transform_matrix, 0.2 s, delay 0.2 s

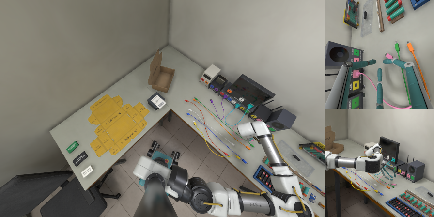R 569 -578 53, 27 -65 -71, -28 66 -70, 25, tips 0 -19 199, 16 9 200, -16 10 199. Base. Camera 161 14 931, 34 16 -93, 42 -91 -1
matrix: -0.920 -0.279 0.273 0.569 -0.391 0.657 -0.645 -0.578 0.001 -0.701 -0.714 0.053; gripper: 0.025; thumb: 0.000 -0.019 0.199; index: 0.016 0.009 0.200; middle: -0.016 0.010 0.199
base: 0.000 0.000 0.000

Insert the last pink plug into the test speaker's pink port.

matrix: -0.952 -0.213 0.218 0.545 -0.305 0.663 -0.683 -0.577 0.001 -0.717 -0.697 0.038; index: 0.016 0.009 0.199
